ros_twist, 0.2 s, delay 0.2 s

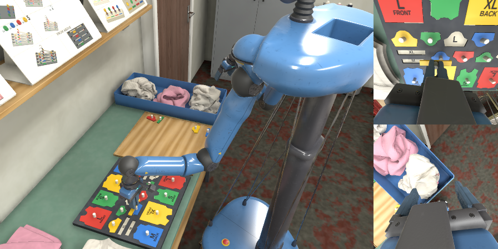R 517 -308 227, 41 -9 -91, -21 -98 0, 94. L 305 592 72, 0 -1 -100, 22 -97 1, 11. Base. Camera -355 1058 1105, 51 -60 -62, -75 -66 2

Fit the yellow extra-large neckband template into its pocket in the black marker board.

right_twist: {linear: {x: 0.000, y: 0.000, z: 0.000}, angular: {x: 0.00, y: 0.00, z: 0.00}}
right_gripper: {position: 0.094}
left_twist: {linear: {x: -0.021, y: 0.103, z: -0.016}, angular: {x: 0.00, y: 0.00, z: 0.00}}
left_gripper: {position: 0.000}
cmd_vel: {linear: {x: 0.000, y: 0.000}, angular: {z: 0.00}}
